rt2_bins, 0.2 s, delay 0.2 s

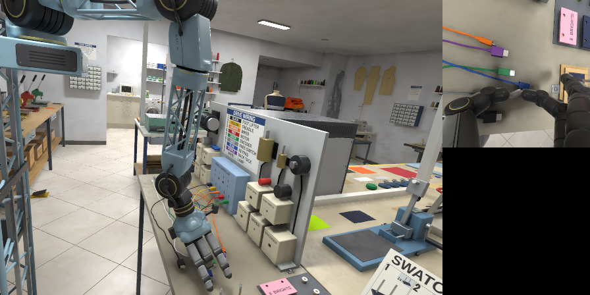R 515 -380 37, 36 -19 -91, 2 -98 21, 20, tips 0 -24 158, 30 95 176, 0 19 160, -30 95 176. Base. Camera 230 -982 565, 43 87 -24, 90 -41 11

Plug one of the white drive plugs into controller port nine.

0 134 135 127 127 129 149 246 128 128 128 128 128 128 128 128 128 128 128 128 128 128 128
